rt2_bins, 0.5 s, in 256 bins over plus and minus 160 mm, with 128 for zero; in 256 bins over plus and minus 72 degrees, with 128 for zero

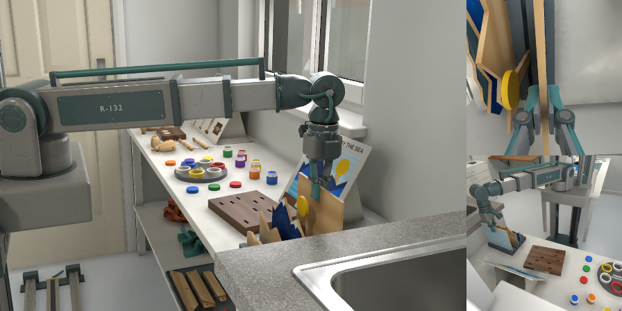R 625 -222 181, -1 0 -100, 100 -4 -1, 5. Camera 101 -1089 562, 33 90 -28, 94 -35 0

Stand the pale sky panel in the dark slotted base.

0 128 164 190 128 128 131 254
